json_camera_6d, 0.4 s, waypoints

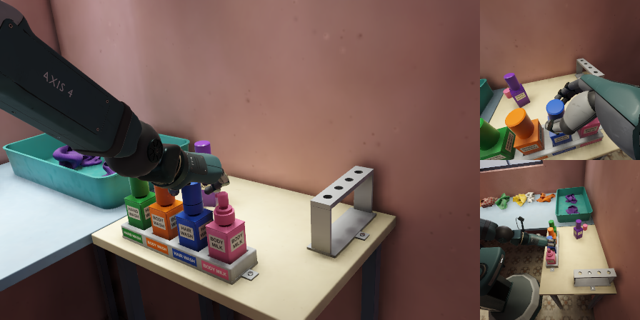R -86 49 804, -23 45 86, 94 -13 32, 44, tips 15 16 125, 24 75 125, 6 76 125. Base. Camera 1269, -7 -93 -35
{"arm": {"position": [-0.086, 0.049, 0.804], "rotation": [-0.259, -0.884, 0.389, 0.937, -0.132, 0.322], "gripper": 0.044, "thumb": [0.015, 0.016, 0.125], "index": [0.024, 0.075, 0.125], "middle": [0.006, 0.076, 0.125]}, "base": [0.000, 0.000, 0.000]}

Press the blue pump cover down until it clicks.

{"arm": {"position": [-0.087, 0.023, 0.796], "rotation": [-0.302, -0.859, 0.414, 0.925, -0.159, 0.345], "gripper": 0.044, "thumb": [0.015, 0.017, 0.125], "index": [0.024, 0.076, 0.125], "middle": [0.006, 0.077, 0.125]}, "base": [0.000, 0.000, 0.000]}
